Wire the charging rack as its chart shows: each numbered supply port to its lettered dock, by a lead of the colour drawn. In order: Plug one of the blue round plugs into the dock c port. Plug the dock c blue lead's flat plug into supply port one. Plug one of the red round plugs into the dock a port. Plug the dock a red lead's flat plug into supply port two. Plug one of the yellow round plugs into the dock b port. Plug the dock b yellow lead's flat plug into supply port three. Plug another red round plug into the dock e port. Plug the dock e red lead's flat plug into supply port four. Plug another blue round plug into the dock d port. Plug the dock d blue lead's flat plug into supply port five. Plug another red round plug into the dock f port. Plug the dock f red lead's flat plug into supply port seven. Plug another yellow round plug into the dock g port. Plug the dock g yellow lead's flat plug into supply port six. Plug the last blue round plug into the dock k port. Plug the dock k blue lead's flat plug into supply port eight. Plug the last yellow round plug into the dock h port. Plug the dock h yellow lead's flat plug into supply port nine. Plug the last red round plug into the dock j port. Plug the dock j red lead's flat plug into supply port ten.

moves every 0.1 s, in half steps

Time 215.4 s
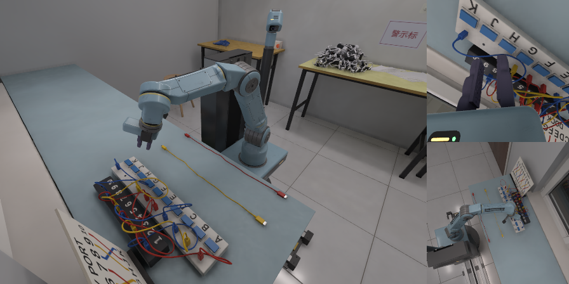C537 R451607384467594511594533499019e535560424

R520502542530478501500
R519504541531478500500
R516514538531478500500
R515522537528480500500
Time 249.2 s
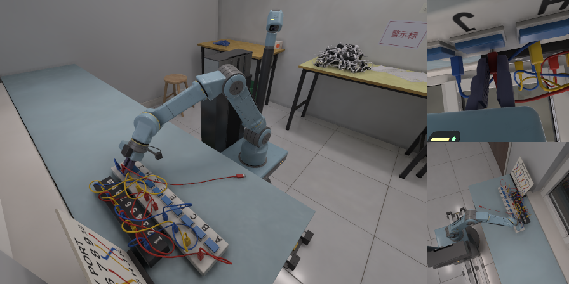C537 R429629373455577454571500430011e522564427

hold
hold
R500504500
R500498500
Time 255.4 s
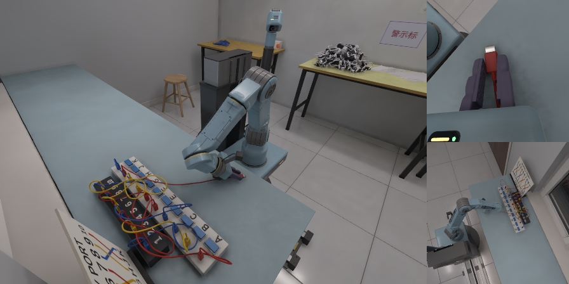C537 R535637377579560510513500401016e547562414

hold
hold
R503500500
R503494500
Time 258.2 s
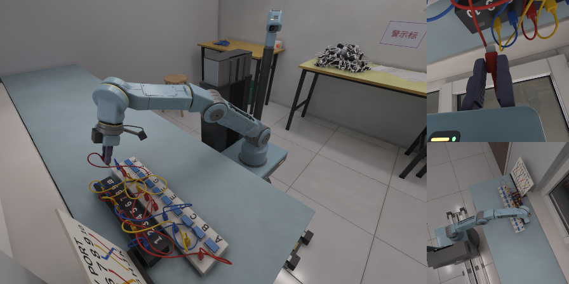C537 R424604360472591468566494425015e506583415

R431528485485490530500
R460542492486492526500
R484550493489494520500
R496554496492496514500
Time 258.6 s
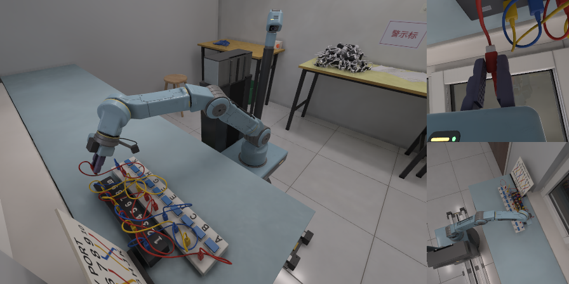C537 R416613358460581458571499430015e508580417

R499556499496498507500
R501542499
R501526499499500501500
R501512501
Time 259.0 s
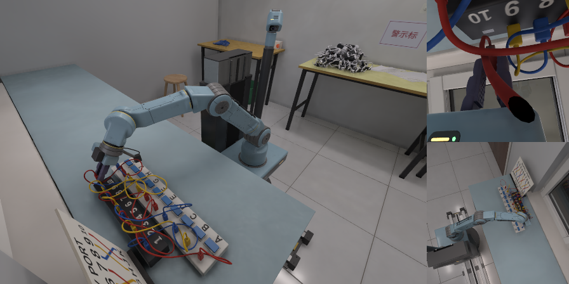C537 R416621358458580457571500430015e510578418

hold
R500500500
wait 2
R493502504
R487502510
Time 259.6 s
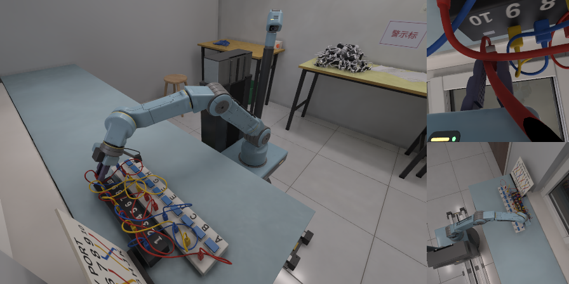C537 R416621359458580457571500430015e510578418

R486504511501498499500
R489506509
R493512504
R497512503
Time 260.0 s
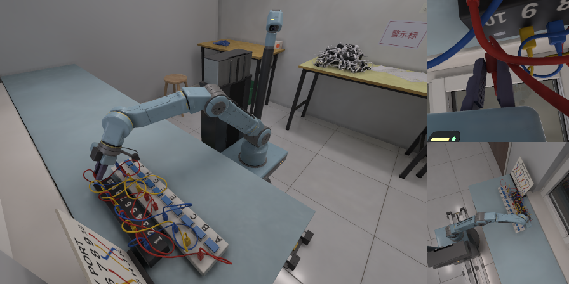C537 R413622360459580457572500431015e507579419

R499510501
R500504500
hold
hold
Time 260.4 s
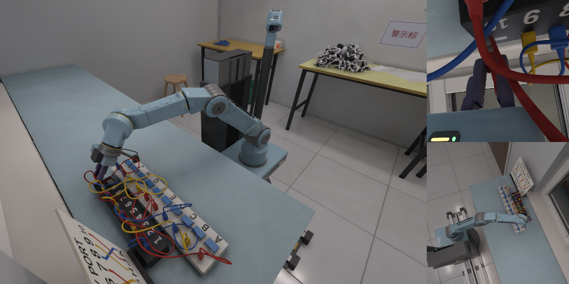C537 R413624361459580457572500431015e507579419

hold
R506500494501500501500
R513500490500502503500
R514500489
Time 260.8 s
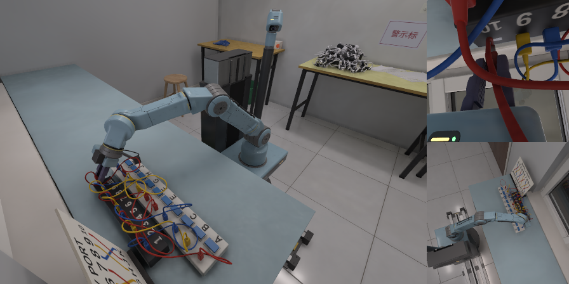C537 R415624359457580457571501430015e509579418

R511502489
hold
R503500497
hold
hold
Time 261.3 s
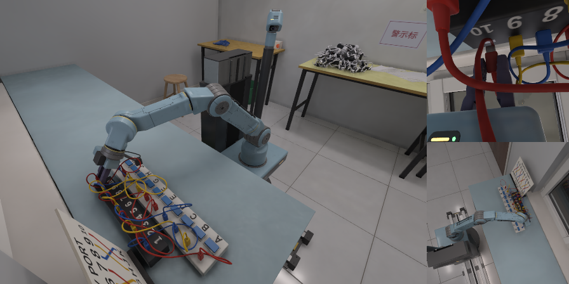C537 R416624358457580457571501430015e510578417

R493498507
R486494514497498500500
R476496521
R472500526
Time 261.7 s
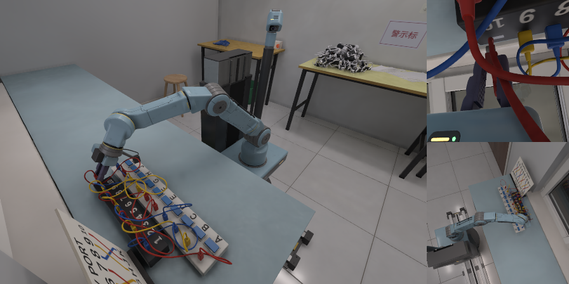C537 R413623361458579456572500431015e508579419

R476506524
R483508517
R493508507
R500506500
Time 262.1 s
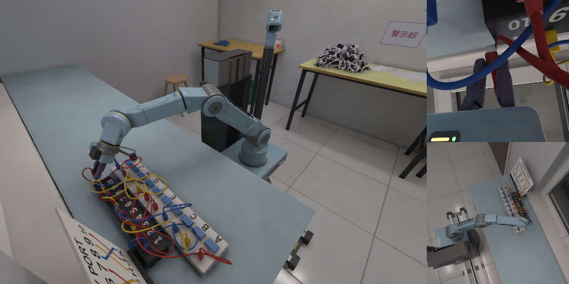C537 R409625364458579456572500431015e505580421

R508502491
R514500486
R515500484
R517500486
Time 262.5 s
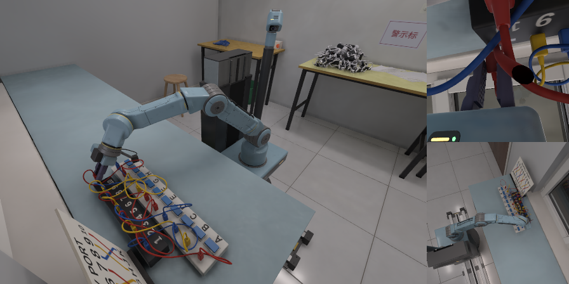C537 R412625362458579456572500431015e507579420

R517500486
R515500484
R514502486
R513500487
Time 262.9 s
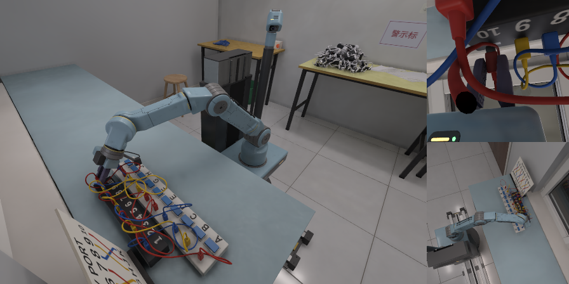C537 R415625359458579456572500431015e509578418

R507500493
hold
hold
hold
R499500501
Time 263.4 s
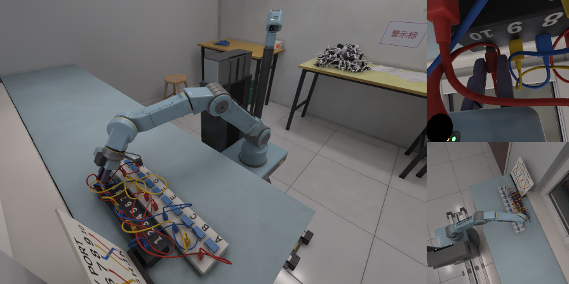C537 R416625358458579456572500431015e510578418

R499502501
R499504501500502503500
R499506501
R500504500500500500500
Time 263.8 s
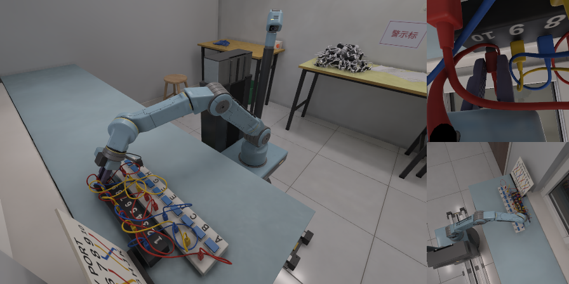C537 R416625358456578456571501430015e510577418

hold
hold
R500508500
R500514500
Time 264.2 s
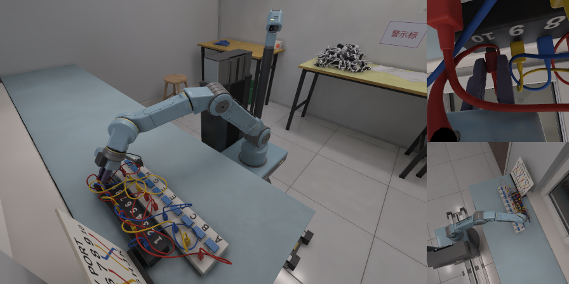C537 R416626358456578456572501430015e510577418

hold
hold
R499516501
R499522501
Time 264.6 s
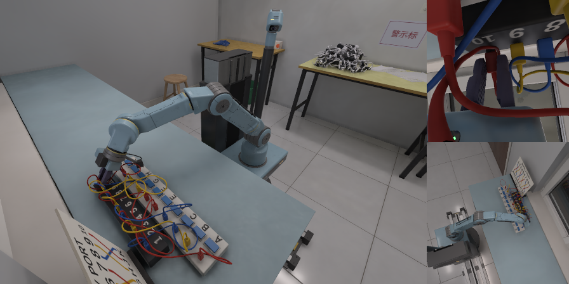C537 R416626358456578455572501430015e510577418

R499526501
R499528501
R499526501
hold
hold
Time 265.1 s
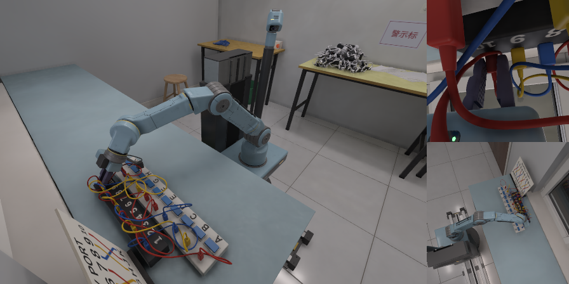C537 R416628358455577455572501430015e510577418

R500510500
R500498500
R500496500
hold
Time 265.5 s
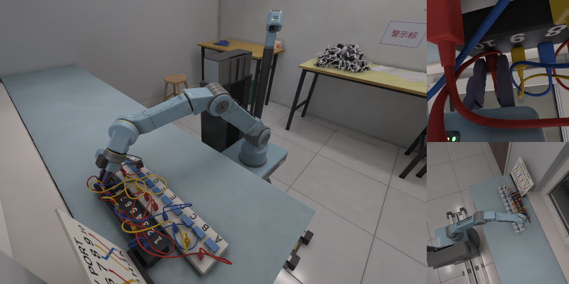C537 R416627358457579456572500430015e510578418

hold
R500496503500500500510
R501496501500500500504
hold
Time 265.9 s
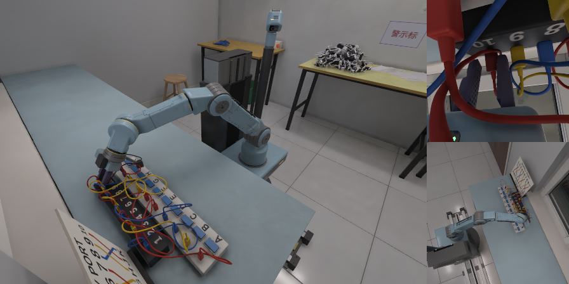C537 R416627358457579456572500430024e510578418

hold
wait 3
R501498501
R504492504
R510482510
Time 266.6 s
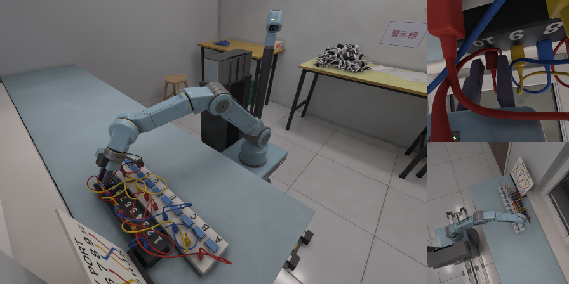C537 R417626359457579456572500430019e510577418

R519466518
R526452525
R527438527
R521426521
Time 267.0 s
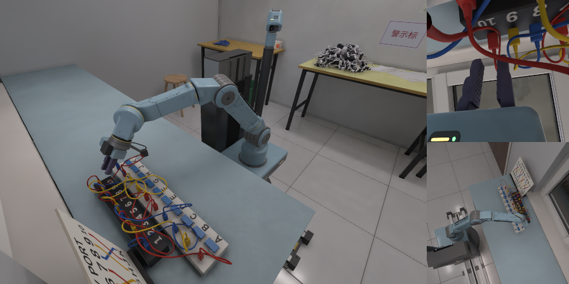C537 R422616364457579456572500430019e516570422

R513428513
R504444504
R500466500
R500486500
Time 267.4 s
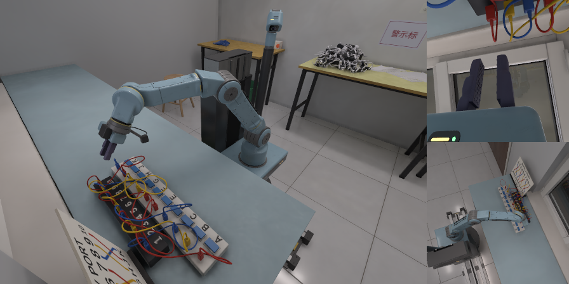C537 R423604365457579456572500430019e518568424

hold
hold
R513492513501500499503
R529480528503500497500
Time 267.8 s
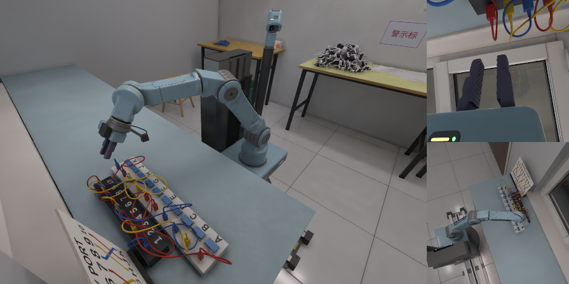C537 R424603366457579457572500430019e519567425

R546466548506500494500
R557460559507500493500
R563456567507500493500
R563456567508500491500
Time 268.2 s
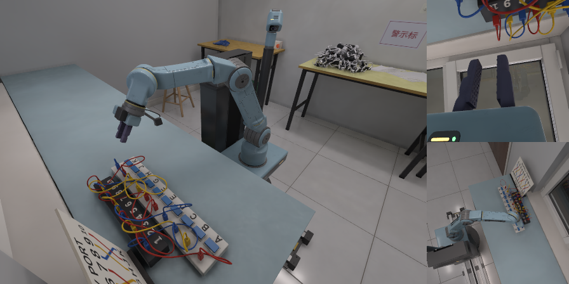C537 R436594378461583460572500430022e530558433

R564454569510500490500
R566456567510500490500
R566460570508500491500
R567464571508500491500
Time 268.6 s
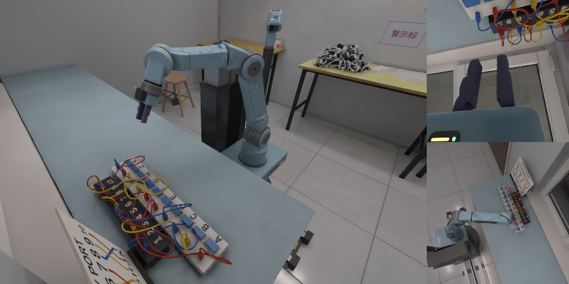C537 R450585393466587465571500430022e542551443

R566468570510500493500
R559476560510500493500
R537498539507500493500
R516518518
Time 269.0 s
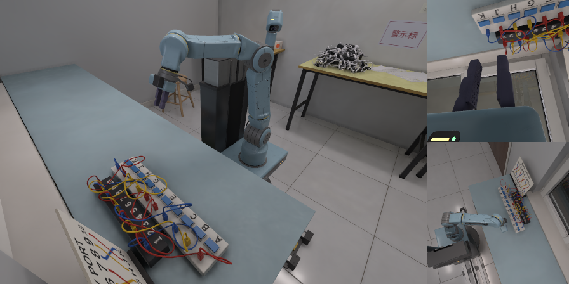C537 R462581406470591470571500430022e551548452

R501528501
R497522497
R496514496
hold
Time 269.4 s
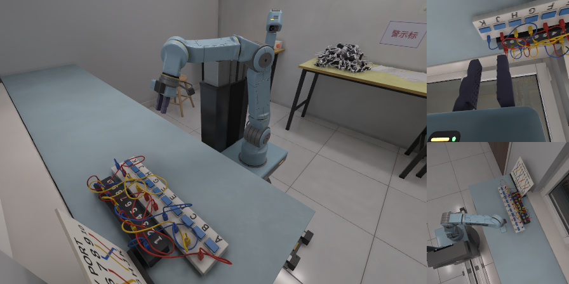C537 R462585406471591471571500430022e551548452

hold
hold
hold
hold
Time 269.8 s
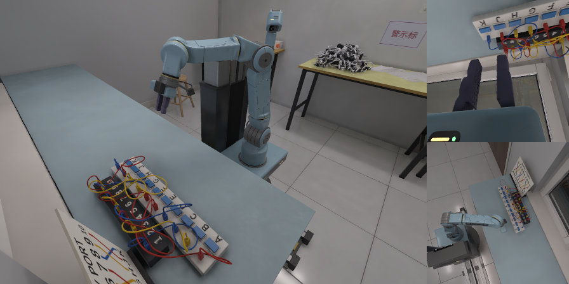C537 R462585406471591471571500430022e551548452

hold
hold
hold
hold
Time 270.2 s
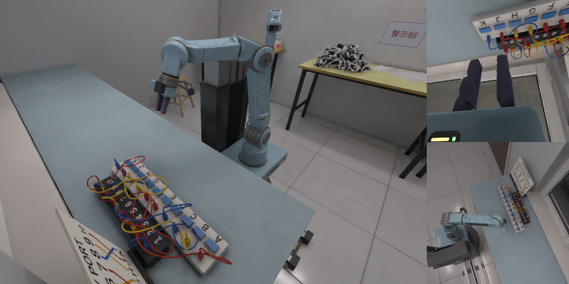C537 R462585406471591471571500430022e551548452

done
